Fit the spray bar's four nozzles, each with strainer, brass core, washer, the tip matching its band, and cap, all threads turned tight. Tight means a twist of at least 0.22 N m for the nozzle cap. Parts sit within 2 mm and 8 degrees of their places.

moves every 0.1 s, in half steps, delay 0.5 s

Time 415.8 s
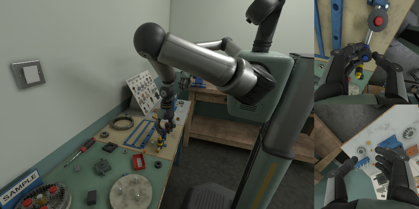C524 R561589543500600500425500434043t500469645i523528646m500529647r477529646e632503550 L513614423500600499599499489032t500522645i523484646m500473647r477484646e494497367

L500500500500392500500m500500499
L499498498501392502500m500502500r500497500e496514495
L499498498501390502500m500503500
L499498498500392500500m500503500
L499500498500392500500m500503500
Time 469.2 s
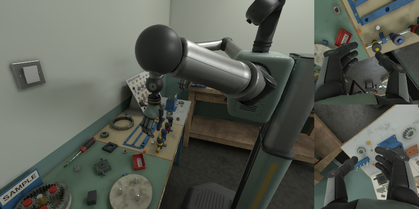C524 R561589543500600500425500434043t500469645i523528646m500529647r477529646e632503550 L495597399500600500570500571042t500531645i523471647m500471647r477471646e501501329

L488494492
hold
hold
hold
hold
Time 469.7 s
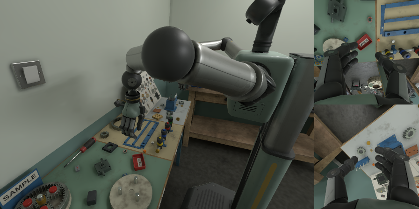C524 R561589543500600500425500434043t500469645i523528646m500529647r477529646e632503550 L475590387501600501548499588042t500531645i523471647m500471647r477471646e504502321

hold
hold
hold
hold
hold
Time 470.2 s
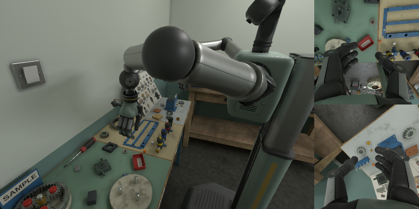C524 R561589543500600500425500434043t500469645i523528646m500529647r477529646e632503550 L473589386500600500547500588042t500531645i523471647m500471647r477471646e504502321

hold
hold
hold
hold
hold
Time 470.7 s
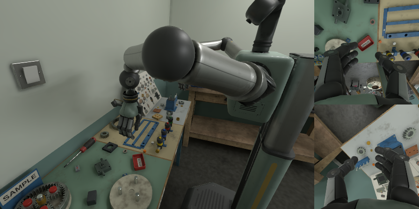C524 R561589543500600500425500434043t500469645i523528646m500529647r477529646e632503550 L473589386500600500547500588042t500531645i523471647m500471647r477471646e504502321

done
